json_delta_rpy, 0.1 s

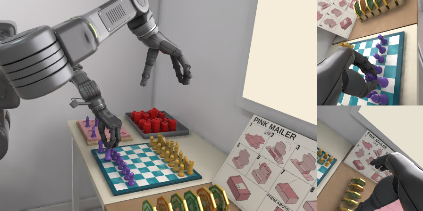R 434 -344 411, 5 0 -100, 100 0 5, 96, tips 15 -12 123, 21 106 124, 4 106 125, -13 107 122, -28 104 102. L 366 -55 97, 3 -4 -100, -58 81 -5, 8, tips 15 -34 124, 23 -56 125, 7 -60 126, -10 -43 56, -22 -42 51. Base. Camera 88 -1032 565, 42 86 -28, 91 -42 7

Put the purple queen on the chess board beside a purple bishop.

{"right": {"position": {"x": -0.1, "y": 0.3, "z": 0.1}}, "left": {"position": {"x": -0.7, "y": -0.1, "z": -1.4}, "grip": 0.00, "thumb": {"thumb_x": 0.0, "thumb_y": 2.7, "thumb_z": 0.9}, "index": {"index_x": 0.1, "index_y": -1.7, "index_z": 0.3}, "middle": {"middle_x": 0.2, "middle_y": -1.0, "middle_z": 0.1}}}
